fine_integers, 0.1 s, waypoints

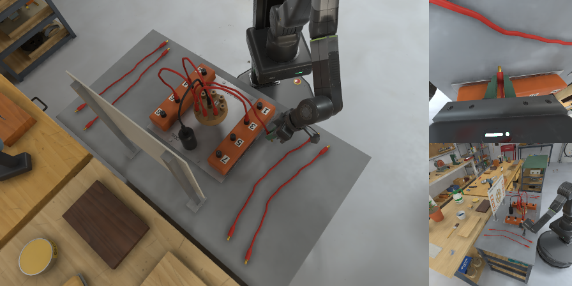R 533 -182 41, -17 -47 -87, 77 -62 18, 14. Base. Camera 970 -370 981, -43 -2 -90, 17 98 -10
53346,-18171,4074,24825,11238,-5100,1355,0,0,0

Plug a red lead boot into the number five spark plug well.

53278,-18187,5750,24868,11223,-5173,0,-11,-1,7
